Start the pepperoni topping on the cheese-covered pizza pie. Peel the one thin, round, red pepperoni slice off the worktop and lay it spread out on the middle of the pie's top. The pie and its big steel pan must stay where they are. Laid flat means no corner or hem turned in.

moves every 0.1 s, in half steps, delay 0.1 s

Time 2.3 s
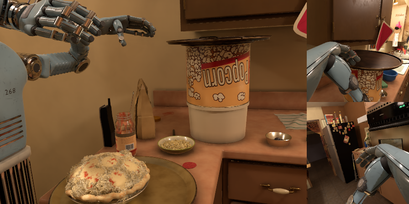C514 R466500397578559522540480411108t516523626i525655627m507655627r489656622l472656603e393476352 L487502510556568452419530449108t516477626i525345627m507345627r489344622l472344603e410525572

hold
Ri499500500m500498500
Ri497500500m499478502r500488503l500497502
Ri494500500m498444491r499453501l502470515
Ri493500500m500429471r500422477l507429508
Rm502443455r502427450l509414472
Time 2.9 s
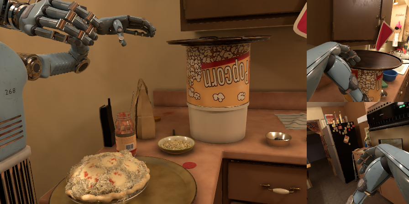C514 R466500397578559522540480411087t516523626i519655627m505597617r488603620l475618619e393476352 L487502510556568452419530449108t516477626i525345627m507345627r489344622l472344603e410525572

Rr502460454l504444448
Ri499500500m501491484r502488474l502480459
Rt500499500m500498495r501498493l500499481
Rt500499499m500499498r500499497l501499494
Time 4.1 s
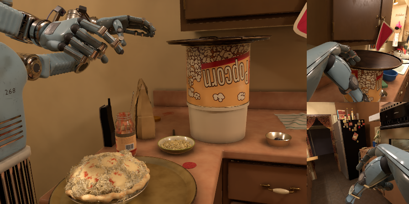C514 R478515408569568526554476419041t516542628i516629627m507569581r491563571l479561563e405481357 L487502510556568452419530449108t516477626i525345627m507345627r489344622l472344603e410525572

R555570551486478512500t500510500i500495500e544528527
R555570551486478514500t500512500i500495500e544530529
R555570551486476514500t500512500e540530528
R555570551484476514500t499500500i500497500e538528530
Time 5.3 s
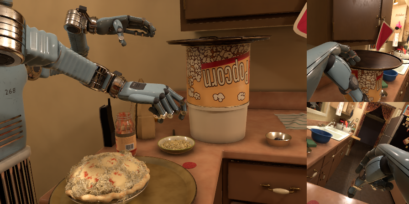C514 R513567442525595520594481472022t517555628i516618627m507569581r490563570l479561561e429502382 L487502510556568452419530449108t516477626i525345627m507345627r489344622l472344603e410525572

R544580545483474516500t499502500i500498500m500499498r500500499l501500499e524538554
R540580543484474514500i500499500m501499496r500501497l501500498e520536556
R536578542482474513500r500500496l501500496
R529576537484476514500t500503499i500502500m500500501r500500502l501500502
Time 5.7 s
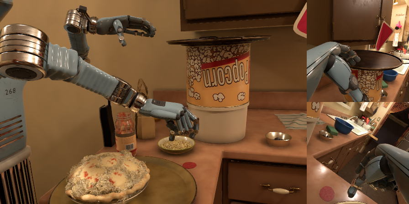C514 R521585452510599510599491493021t517556628i516617627m507569580r491563567l479561559e434511394 L487502510556568452419530449108t516477626i525345627m507345627r489344622l472344603e410525572

R523572532486480512500t499502499r500500503l500500502
R516560525488482510500i500502500l500500502
R511550518489484508500r499501501l501500501
R506536511493488505500t499500500e503522531
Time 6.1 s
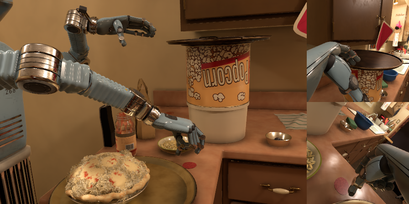C514 R524598456501600502600499507020t517558627i516619627m507570581r491563571l479561562e435520405 L487502510556568452419530449108t516477626i525345627m507345627r489344622l472344603e410525572

R503524507495494503500
R502512502498496502500
hold
hold
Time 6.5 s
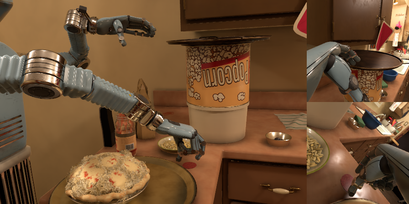C514 R524601457500600500600500510020t517558628i516619627m507570581r490563571l479561563e435522407 L487502510556568452419530449108t516477626i525345627m507345627r489344622l472344603e410525572

hold
R500500500
R502502500
R504506503
R504508503
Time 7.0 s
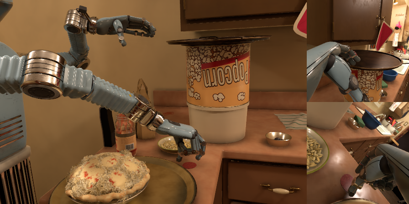C514 R525601457500600500600500509020t517558628i516619627m507570581r490563571l479561563e435523408 L487502510556568452419530449108t516477626i525345627m507345627r489344622l472344603e410525572

R504508503
R504506503500502498500
R504506503
R502506500
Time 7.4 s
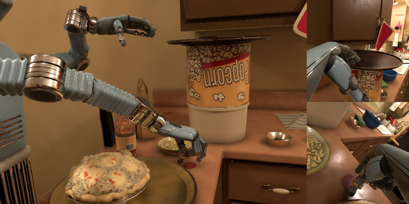C514 R526603458500600500600500508020t517558628i516619627m507570581r490563571l479561563e435525410 L487502510556568452419530449108t516477626i525345627m507345627r489344622l472344603e410525572

R500508500
R500510500
R500510500
R500510498
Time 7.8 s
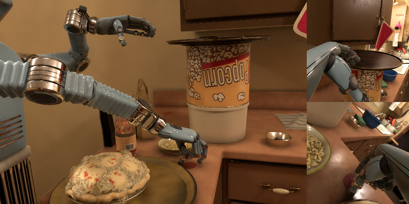C514 R526605458500600500600500508020t517558628i516619627m507570581r490563571l479561563e435527411 L487502510556568452419530449108t516477626i525345627m507345627r489344622l472344603e410525572

R500508498
R498498500
hold
R500500498
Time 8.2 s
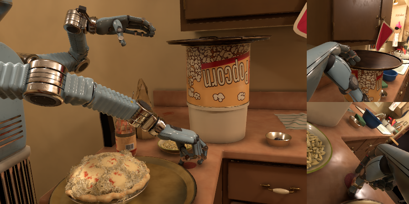C514 R526605458500600500600499508020t517558628i516620627m507570581r490563571l479561563e435527411 L487502510556568452419530449108t516477626i525345627m507345627r489344622l472344603e410525572

hold
hold
hold
R500502498500500502500
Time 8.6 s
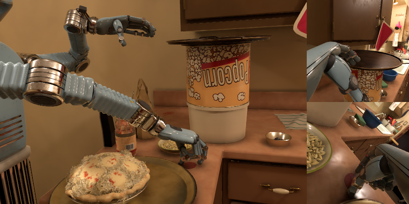C514 R526605458501600500600499508020t517558628i516620627m507570581r490563571l479561563e435527410 L487502510556568452419530449108t516477626i525345627m507345627r489344622l472344603e410525572

R502504498500498502500
Rt499501500
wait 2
Rt499511499i499488500
Rt499512501
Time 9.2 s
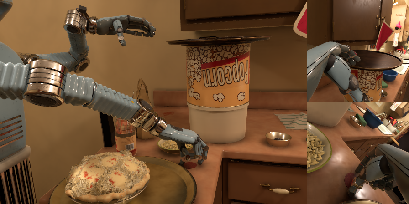C514 R526605458500600500600500509019t517558628i516619627m507570581r490563571l479561563e435527411 L487502510556568452419530449108t516477626i525345627m507345627r489344622l472344603e410525572

Rt499511500i500488500
Rt500508498
Rt499506498i501495501
hold
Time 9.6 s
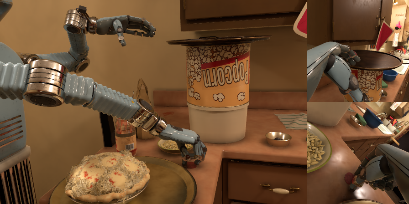C514 R526605458500600500600500509001t517571627i516607627m507570581r490563571l479561563e435527411 L487502510556568452419530449108t516477626i525345627m507345627r489344622l472344603e410525572

hold
hold
Ri500497500
Rt499504499i500498499m501500499
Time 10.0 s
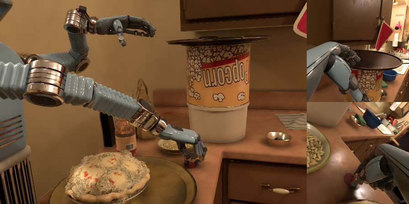C514 R527605457500600500600500509000t518575627i517606628m506568581r490563571l479561563e435527411 L487502510556568452419530449108t516477626i525345627m507345627r489344622l472344603e410525572

Rt498500500i500497500m501500500
Rt498498500i500497500
Rt497497500
Rm500501500
Ri500498500
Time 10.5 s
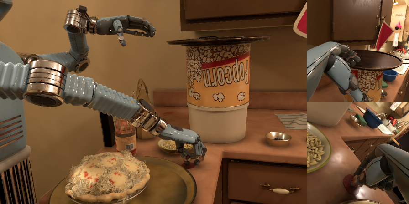C514 R526605458500600500600500509000t518576626i517604627m507568581r490563571l479561563e435527411 L487502510556568452419530449108t516477626i525345627m507345627r489344622l472344603e410525572

Rt496497501
hold
Ri499497501
Ri500498500
Rt497498500
Rt496499500
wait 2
R498502500t496491502i499512500
R498498500t497483499i499518500
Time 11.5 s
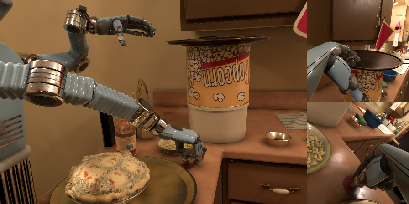C514 R526605458500600500600500509000t516573627i517606628m506569581r490563571l479561563e435527411 L487502510556568452419530449108t516477626i525345627m507345627r489344622l472344603e410525572

R496500497t498485499i499513500
R496500497t501497497
R494498497500500498500t502500501
R494500499t502498502i501499500
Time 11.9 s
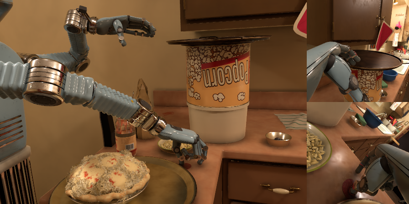C514 R525605457500600500600500509017t515561628i516619628m507569581r490563571l479561563e435526409 L487502510556568452419530449108t516477626i525345627m507345627r489344622l472344603e410525572

R496500499t501494500
R494502499t501504498i500499500
Rt501503498
R498500500500500498500t501504498
